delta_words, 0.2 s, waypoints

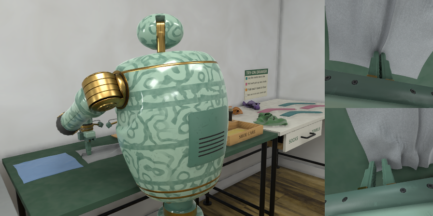R -207 444 1317, 0 100 -1, -58 0 82, 14. L -395 453 1279, 0 100 0, 59 0 -81, 2. Base. Camera 466, -1 18 98, 100 3 0

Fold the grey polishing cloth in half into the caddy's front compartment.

R down 8 tipaway 0 L down 4 tipaway 0 close 2 B500500500
